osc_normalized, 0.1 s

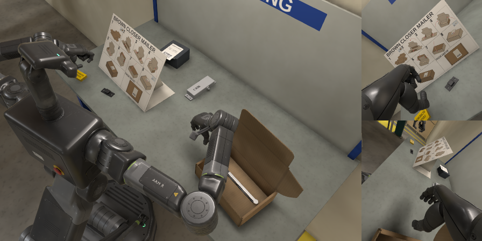R 326 -370 154, 0 0 -100, 49 87 0, 60, tips 15 9 125, 21 84 126, 4 84 125, -13 85 122, -27 87 109. L 375 277 163, 13 -5 -99, -93 34 -14, 14, tips 17 -27 106, 17 -68 108, 6 -44 74, -10 -40 66, -21 -39 59. Base. Camera -261 -647 1107, 51 32 -80, 53 -85 0

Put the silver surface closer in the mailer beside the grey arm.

[0.002, 0.003, 0.001, 0.000, 0.000, 0.000, -0.26, 0.000, 0.000, 0.000, 0.000, 0.000, 0.000, 0.000, 0.000, 0.000, 0.000, 0.000, 0.000, 0.000, 0.000, 0.000, 0.002, 0.003, -0.002, 0.000, 0.000, 0.000, 0.70, 0.000, 0.000, 0.000, 0.000, 0.000, 0.000, 0.000, 0.000, 0.000, 0.000, 0.000, 0.000, 0.000, 0.000, 0.000, 0.049, 0.160, 0.043]
